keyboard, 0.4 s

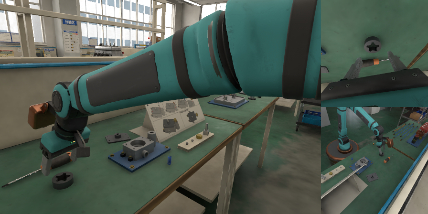R -271 322 489, -36 91 21, -52 0 -86, 74. Camera 390, 1 28 96, 100 -4 0

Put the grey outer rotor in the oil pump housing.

> f5
